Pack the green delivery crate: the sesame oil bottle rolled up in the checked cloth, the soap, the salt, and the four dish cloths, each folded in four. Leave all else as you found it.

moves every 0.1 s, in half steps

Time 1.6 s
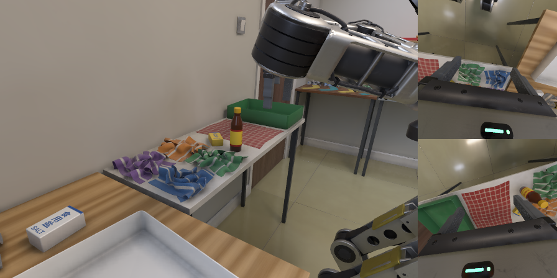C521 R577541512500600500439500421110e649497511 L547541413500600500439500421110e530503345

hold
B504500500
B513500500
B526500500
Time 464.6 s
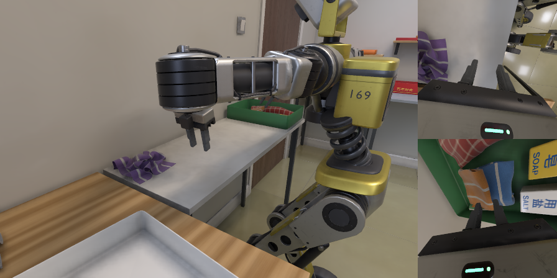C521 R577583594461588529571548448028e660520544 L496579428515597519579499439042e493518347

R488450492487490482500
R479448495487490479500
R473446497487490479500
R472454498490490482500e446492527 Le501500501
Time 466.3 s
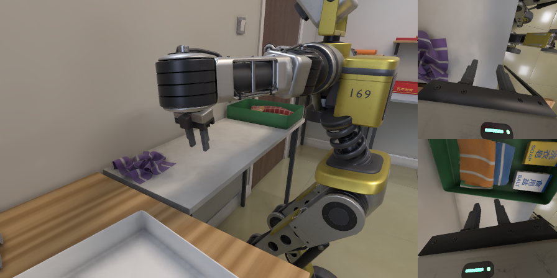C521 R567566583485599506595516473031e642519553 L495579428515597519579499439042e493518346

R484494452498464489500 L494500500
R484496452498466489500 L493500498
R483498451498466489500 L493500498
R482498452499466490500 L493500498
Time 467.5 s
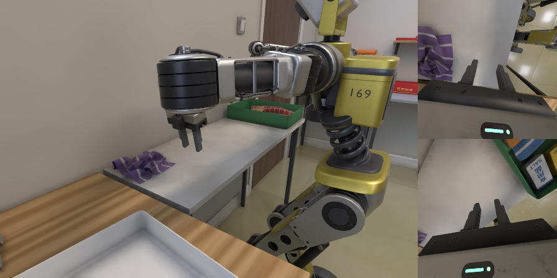C521 R554564552500600500590500544031e626518557 L490579427515597519579500439042e494518346

R473500452500468500500 L489500497
R473502452501468501500e469494501 L486500496
R473504452503468503500 L483500496
R472504450501466504500 L483500496
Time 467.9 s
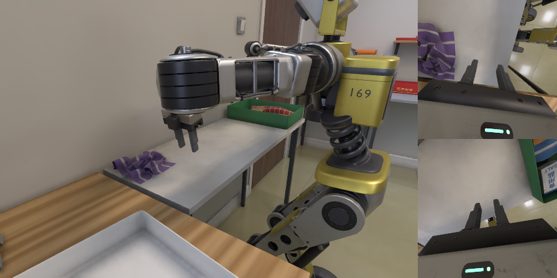C521 R549565542499600502577500564028e619518557 L487579426515597519579500439042e494518345

R470504449501466504500 L483500496
R470506452501466504497 L482500495
R469508450502464506500 L482502495
R469508450502464506497 L479502495
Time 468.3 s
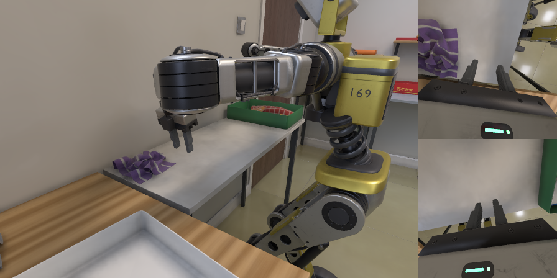C521 R542566531495600502557501582025e611518557 L483579425515597519579500439042e494518345

R468508449502464506500 L479502495
R468508449502464506500 L479502495
R466508447504464507500e458498492 L478502496e499502501
R466510447504464507500e458498492 L476500494
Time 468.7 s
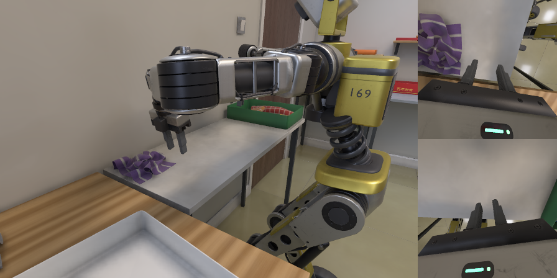C521 R536568522491600502536501593023e602519556 L479579424515597519579500439042e494519346

R465510448501466507500e455504489 L476500494
R465510448501466507497e457506488 L478502496
R462510448501468507500 L476502497
R461510447502468506496 L475502496
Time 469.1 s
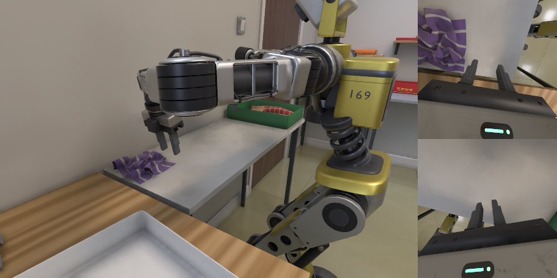C521 R527570509485599501508500600020e592520553 L473580423515597519579500439042e493519346

R458512447501468504500 L476504497
R458512447500468506500 L478504496
R456512448498468507500 L475504496
R452514446498466507497 L473504497
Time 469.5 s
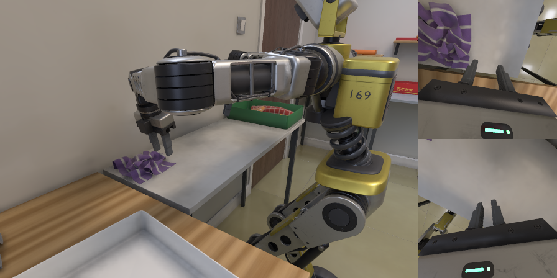C521 R518573497481598497485500599018e582522548 L468580422515597519579500439042e492519348

R449516446498466507500 L472506498
R445516447497464508500 L472508498
R443516449497464508500e475510484 L470510500e489488515
R443518449497464508497e458512465 L470512500
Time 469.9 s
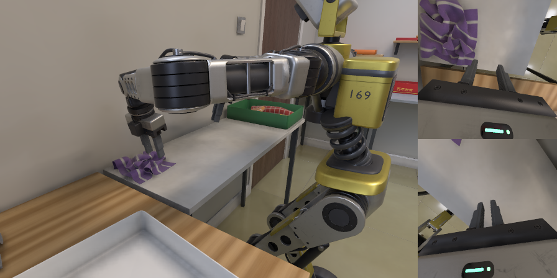C521 R508576488478597491462500593015e572525541 L463582422515597519579500439042e490519350

R441520446497464508500 L469510501
R441524446494466508500 L472514498
R439522447494468508500 L470512500
R438524448494470508500 L472514501500500500497
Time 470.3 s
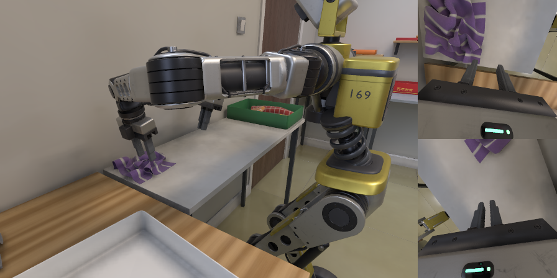C521 R494581475476595480437500578012e562529532 L456585422515597519579500439042e488519353

R435530448494474508500 L472518501500500500497
R435534451492476509503 L474522501
R432540451492478509500 L474526501
R431542452491480508495 L477530502
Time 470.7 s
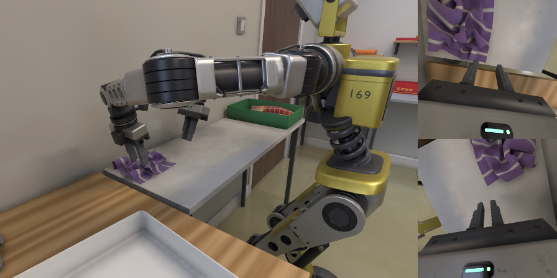C521 R480588464476593471424500564015e554535519 L450589422515597519579500439039e486520357

R441538461493486507500 L480528502
R458528473496490504500 L487522501
R475516487 L493510501
hold
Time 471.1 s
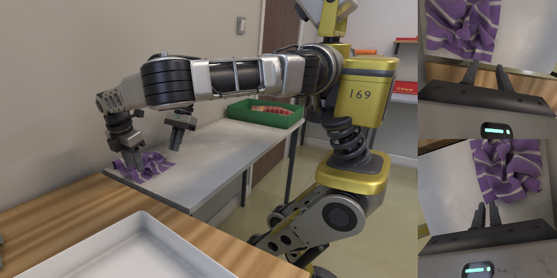C521 R470595457476591466418500558010e549538506 L447594423515597519579500439039e484521360

hold
hold
hold
hold
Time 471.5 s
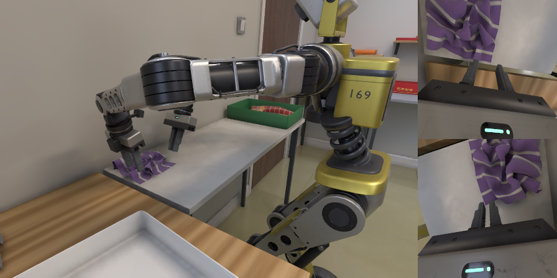C521 R470595458476591466418500558010e549538506 L447594423515597519579500439039e484521360

R497506497499500501503 L498506504497500503500
R496512493499500501497 L497512508494500505500e491494514
R496520490 L495520512491500505500
R494524490 L494522514491500508500
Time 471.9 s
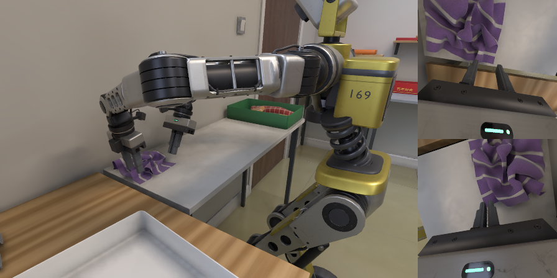C521 R469598456475590465418500558005e549539504 L446597425512598515579500439039e483520362

R493524493 L495524510493500507500
R495520494 L497522505496500504500
R497518497 L498522504
R497518497 L500522503499500501500
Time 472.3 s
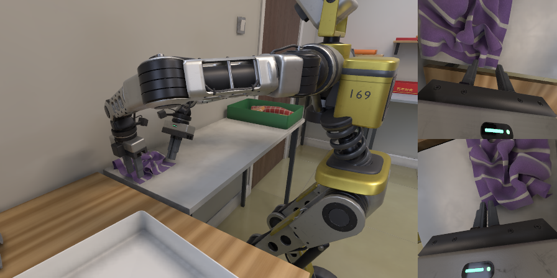C521 R468602455475590465419500558005e549541500 L445602426509599512579500439039e482521366

R497516497500502500505 L500520500
R497512500500502500505 L500516500499500501500
R499508501500500500497 L500514500
R499506501 L500510500
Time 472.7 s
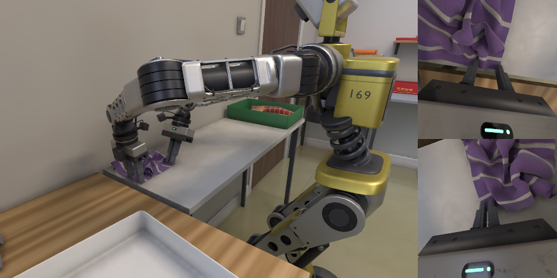C521 R468604455475590465419500558005e549543498 L445605426508599511579500439039e481523367

hold
hold
L500500500
hold
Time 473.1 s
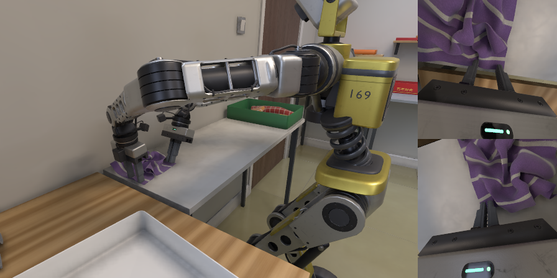C521 R468605455475590465419500558004e548543498 L445605426508599511579500439039e481523367

hold
hold
hold
R499502499 L500502500
R499504499 L500504500
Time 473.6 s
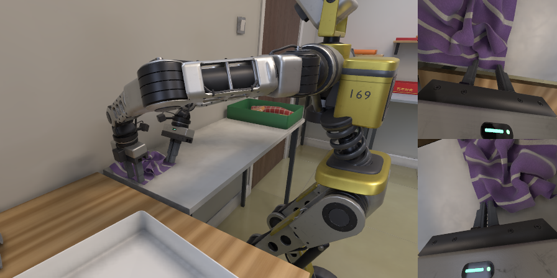C521 R468605455475590465419500558004e548543498 L445606426508599511579500439039e481523367

R499506496 L500508500
R499506499 L501508501
R499508499500500500497 L501508501
R499510499
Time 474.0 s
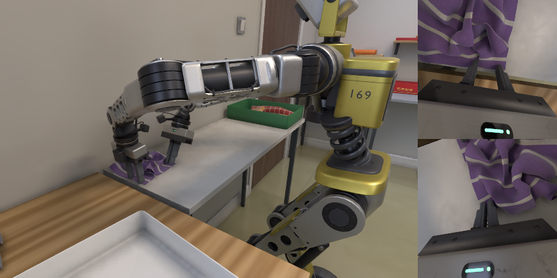C521 R467605454475590465419500558000e548543497 L445606426508599511579501439039e481523367

R501510499501500499507 L500510500499500499494
R510510499 L501510499
R514510501 L503508497499500499490
R518510502500500500497 L503510497499500499490
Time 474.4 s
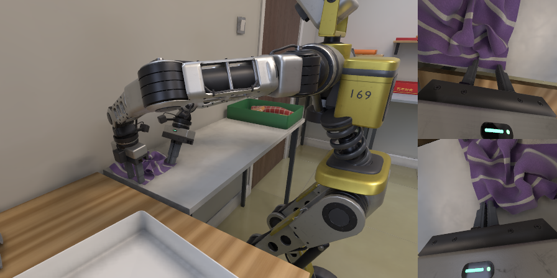C521 R469605454474590465419499558003e549543499 L445606426508599511579501439039e481523367

R520512501 L503510497499500499490
R520514501500500497507 L504508496
R520514501 L506508495499500499490
R521514505 L506510495
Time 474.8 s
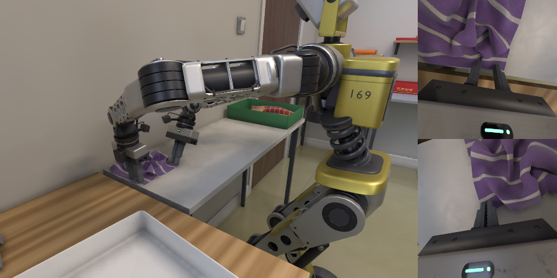C521 R472605454474590465419499558003e550544504 L446606426507599511579501439022e481523367

R521514505 L504510496500500497494
R520516504 L504510496
R521516503 L504510496499500499495
R523516501 L506510495
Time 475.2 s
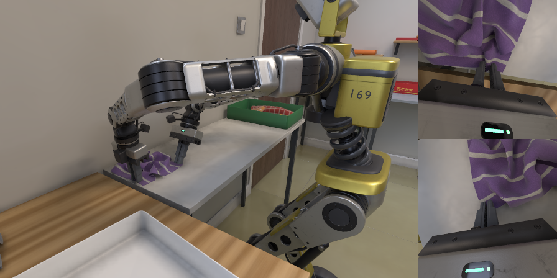C521 R476605454474590465419499558003e552545508 L446606426507599512579501439012e482523366

R522516504 L506512495497500497497
R522516504
R521518503 L504510496499502499497
R521518503
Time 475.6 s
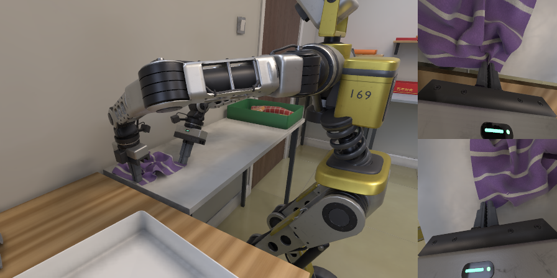C521 R479605454473590465419499558003e554545511 L447606425508599511579501439003e482523366

R524518503 L503510497499500499495
R522518504 L504510496
R520518504 L504512496
hold
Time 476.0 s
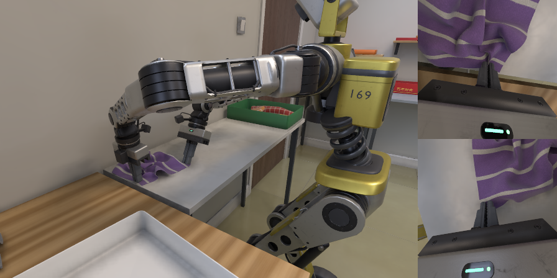C521 R482605454473590465419499558003e555545514 L447606425508599511579501439002e482523366

hold
hold
hold
hold
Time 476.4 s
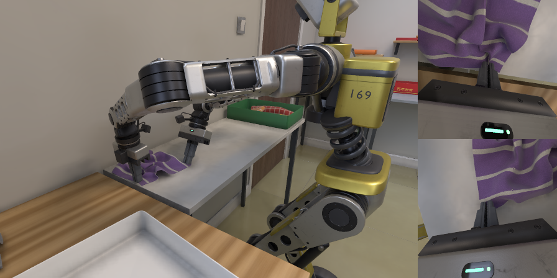C521 R483605454473590464419499558003e555545515 L447606425508599511579501439002e482523366

R503504503
R504504504505498493505
R504498504508494491500
R504490504510492491510
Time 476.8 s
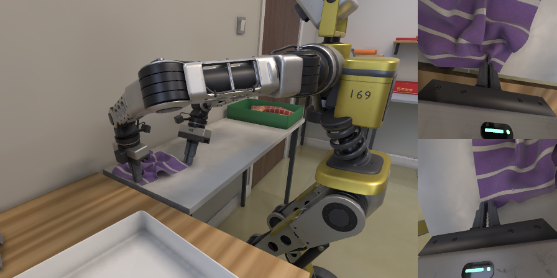C521 R484605455479592467417501556015e554544514 L447606425508599511579501439002e482523366

R500486503512492492500
R499490501512492492510
R497494503513490491500
R497494503513488491509
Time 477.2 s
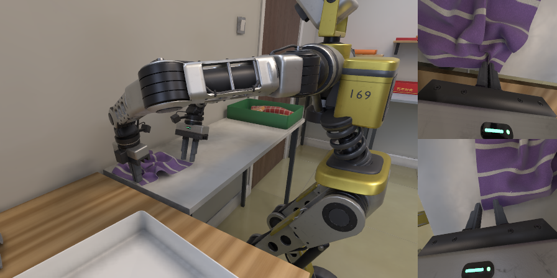C521 R483603455485595474414501551026e551540509 L447606425508599511579501439002e482523366

R499496501515486492500
R499498501516486491505
R499500501515488492500
R499500501510490496500
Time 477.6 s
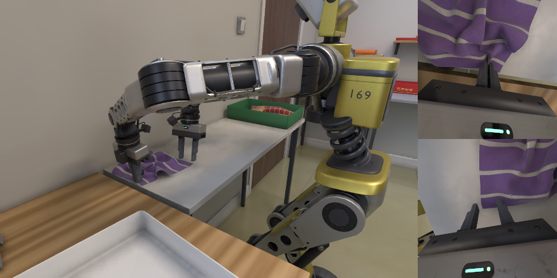C521 R483602456494598484409501542040e548537502 L447606425508599511579501439002e482523366

R499502501506494498500
hold
hold
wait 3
R497502500
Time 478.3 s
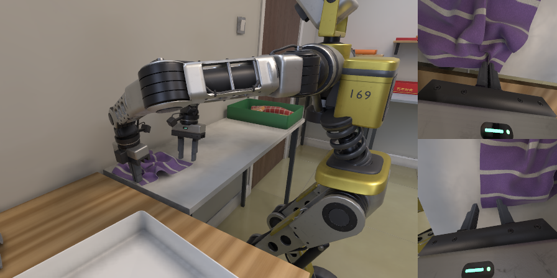C521 R483602456495599485408501540040e547537500 L447606425508599511579501439002e482523366

hold
hold
hold
R499506501500504500500
R497510503500510503500
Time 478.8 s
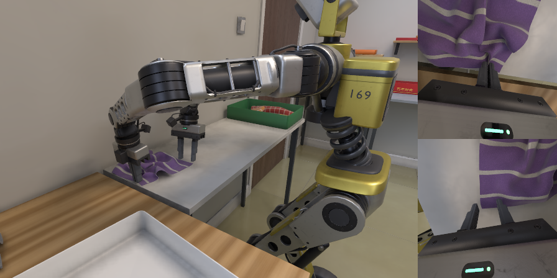C521 R483603456494599485409501541040e547537500 L447606425508599511579501439002e482523366

R495512507500512503500
R495510507499510501500
R495510507499510501500
R497510505499510501500
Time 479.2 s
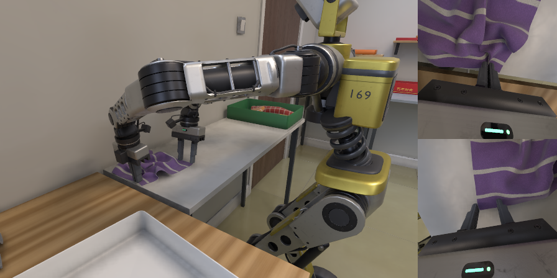C521 R482605457492599485413500548040e548538501 L447606425508599511579501439002e482523366

hold
R499504501500502500500
hold
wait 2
R499502499
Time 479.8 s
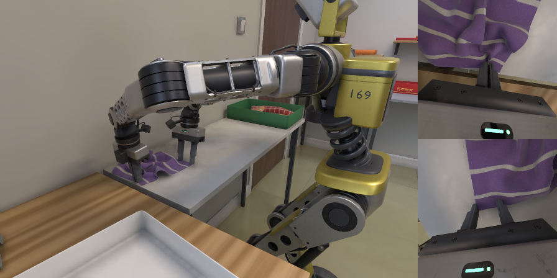C521 R482606458491598485414500551040e548539502 L447606425508599511579501439002e482523366

R499506499
R499508499
R499508499
hold
